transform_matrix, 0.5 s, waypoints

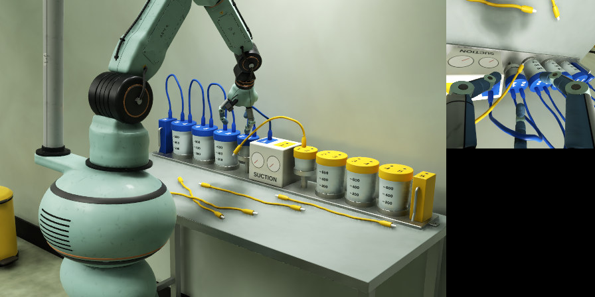R 549 81 213, 28 34 -90, 25 87 41, 73, tips 0 -45 147, 39 22 146, -38 22 147. Base. Camera -983 -1177 676, 73 63 -27, 66 -75 0
matrix: -0.926 0.251 0.282 0.549 0.342 0.875 0.343 0.081 -0.161 0.414 -0.896 0.213; gripper: 0.073; thumb: 0.000 -0.045 0.147; index: 0.039 0.022 0.146; middle: -0.038 0.022 0.147
base: 0.000 0.000 0.000

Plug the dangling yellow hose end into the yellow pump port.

matrix: -0.926 0.251 0.281 0.505 0.341 0.875 0.343 0.062 -0.160 0.414 -0.896 0.253; middle: -0.037 0.022 0.147
